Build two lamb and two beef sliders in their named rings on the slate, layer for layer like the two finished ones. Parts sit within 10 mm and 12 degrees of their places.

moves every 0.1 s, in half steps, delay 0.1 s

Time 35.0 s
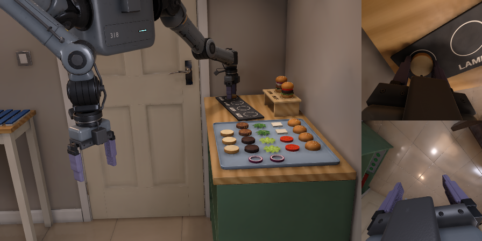C518 R441602467500600500436500423094e391477468 L566643766500600499449499414049e525560693

hold
L498500499500498500521
hold
L500500500500500500500
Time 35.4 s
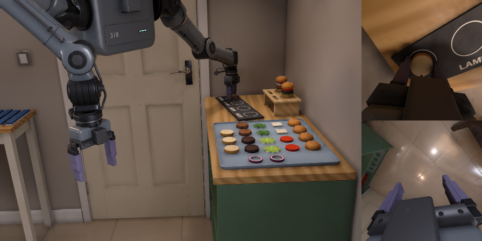C518 R441602467500600500436500423094e391477468 L566642767500600500449500414049e525560693

hold
hold
hold
L500498500
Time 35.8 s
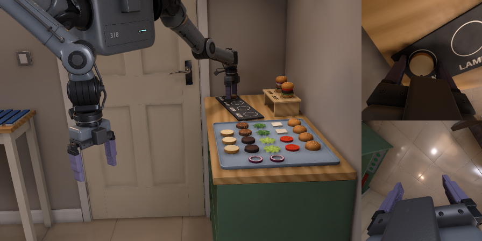C518 R441602467500600500436500423094e391477468 L566642767500600500449500414070e525560693

L500482500
L500466496
L504458480500502500500
L510460460500504500500
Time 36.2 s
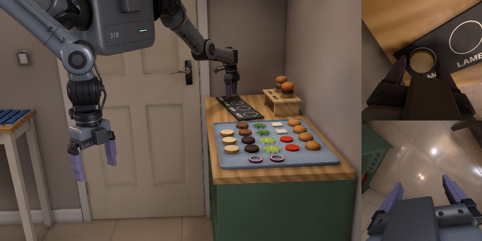C518 R441602468500600500436500423094e391477468 L566638766500600500449500414070e524562691

L518472433500504500500
L523486410500504500500
L526498398500506500500
L527504396
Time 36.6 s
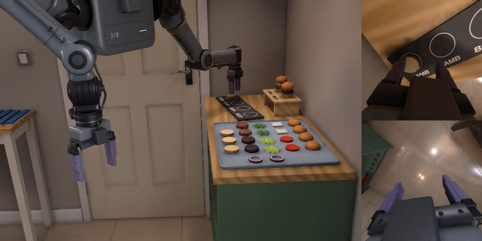C518 R441602467500600500436500423094e391477468 L570631750500600501446501416070e517575677

L526504398497504501500
L525504400497504501500
L522506400500504500500
L520506400500506500500
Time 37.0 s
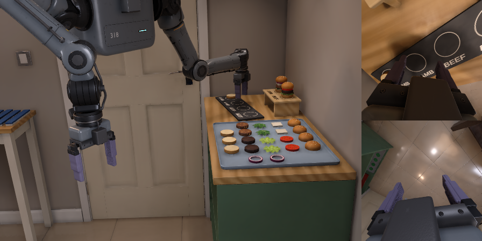C518 R441602468500600500436500423094e391477468 L576632730500600500444500417070e512580670

L516504399e478514474
L515504401498504499500
L514504398498504499500
L511504397499504502500
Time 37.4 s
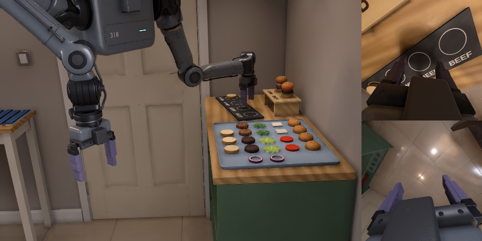C518 R441602468500600500436500423094e391477468 L580633707500600501441501419070e506584663

L507504399499504502500
L505504398498506499500
L503504397498506499500
L502504396500504500500
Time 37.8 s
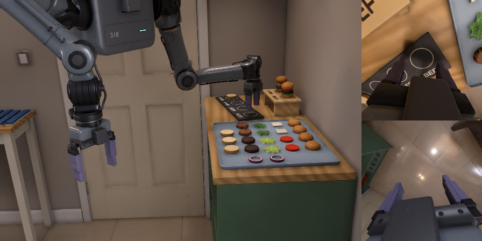C518 R441602468500600500436500423094e391477468 L582634684500600501438501421070e501586659

L502504399500504500500
L501506401e499502493
L500508407498504499500
L501510419498506499500
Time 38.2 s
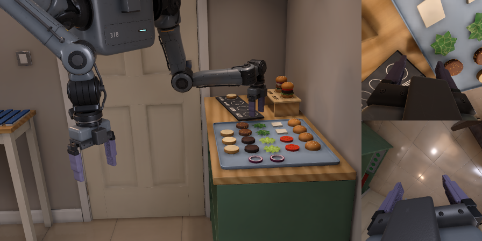C518 R441602467500600500436500423094e391477468 L582635661500600501436501423070e498587657

L501516444
L501518473
L500512491
hold
